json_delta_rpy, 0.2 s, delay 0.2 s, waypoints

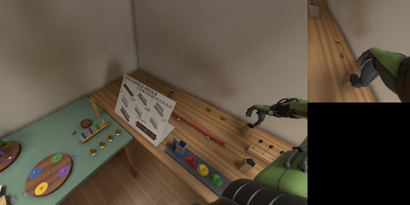R 341 -735 914, -1 4 -100, 90 -43 -3, 57, tips 15 11 125, 24 83 125, 6 83 126, -10 40 66. Base. Camera 126 -31 1489, 67 -27 -69, -37 -93 0

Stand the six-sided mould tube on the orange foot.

{"arm": {"position": {"x": -11.8, "y": -7.1, "z": -18.4}, "rotation": {"roll": -2.1, "pitch": -0.7, "yaw": -4.7}, "thumb": {"thumb_x": 0.1, "thumb_y": -0.1, "thumb_z": 0.0}, "index": {"index_x": 0.0, "index_y": 0.4, "index_z": 0.0}, "middle": {"middle_x": 0.0, "middle_y": 0.2, "middle_z": 0.0}, "ring": {"ring_x": 0.0, "ring_y": 0.0, "ring_z": -0.4}}}
